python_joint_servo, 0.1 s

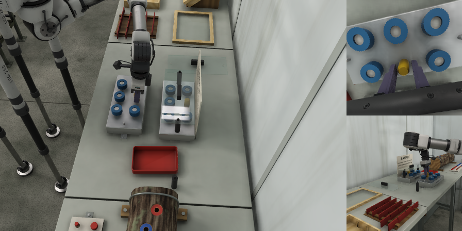R joints -59 100 95 124 77 81 99, 613 -23 68, -11 -4 -99, -32 95 0, 31. Torso joints 629. Base. Camera 988 -749 968, -18 60 -78, 94 34 4
arm.servo_j([-1.038, 1.752, 1.667, 2.168, 1.352, 1.410, 1.723])
arm.gripper.move(0.031)
torso.move(0.629)
base.move(0.000, 0.000, 0.000)

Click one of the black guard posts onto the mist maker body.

arm.servo_j([-1.039, 1.756, 1.658, 2.168, 1.344, 1.414, 1.724])
